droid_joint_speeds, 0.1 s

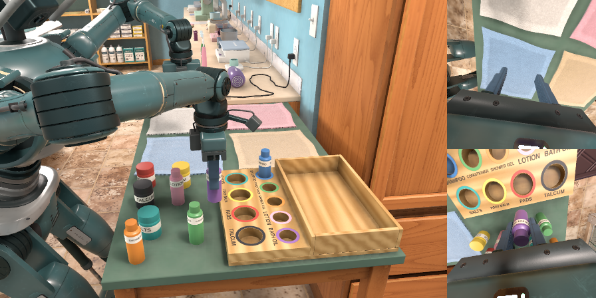R joints 115 45 -115 108 -74 79 58, 435 -193 118, -1 1 -100, 0 -100 -1, 30. L joints 132 54 -125 121 -69 79 147, 379 228 154, 0 0 -100, 100 -1 0, 58. Torso joints 372. Base. Camera 396 -853 522, 8 89 -45, 99 -11 -2

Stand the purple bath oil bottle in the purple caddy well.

[-0.11, -0.06, -0.08, -0.77, 0.05, 0.04, -0.70, 0.77, -0.01, 0.00, -0.01, 0.01, -0.02, -0.02, 0.00, 0.47, 0.007, 0.000, 0.000, 0.00]
